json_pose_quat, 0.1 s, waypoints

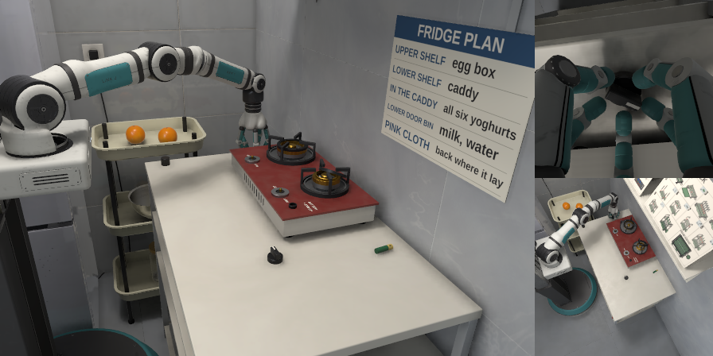R 711 356 26, 0 0 -100, 48 -88 0, 38, tips 0 -28 146, 26 -8 144, 15 22 145, -16 21 145, -26 -8 145. Base. Camera 236 -1107 626, 31 85 -42, 94 -34 2
{"arm": {"position": [0.711, 0.356, 0.026], "rotation": [0.000, 0.969, 0.248, -0.001], "gripper": 0.038, "thumb": [0.000, -0.028, 0.146], "index": [0.026, -0.008, 0.144], "middle": [0.015, 0.022, 0.145], "ring": [-0.016, 0.021, 0.145], "little": [-0.026, -0.008, 0.145]}, "base": [0.000, 0.000, 0.000]}

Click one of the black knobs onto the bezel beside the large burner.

{"arm": {"position": [0.711, 0.356, 0.042], "rotation": [0.001, 0.987, 0.163, 0.000], "gripper": 0.041, "thumb": [0.000, -0.029, 0.147], "index": [0.029, -0.009, 0.146], "middle": [0.017, 0.023, 0.146], "ring": [-0.017, 0.022, 0.145], "little": [-0.027, -0.009, 0.146]}, "base": [0.000, 0.000, -0.001]}
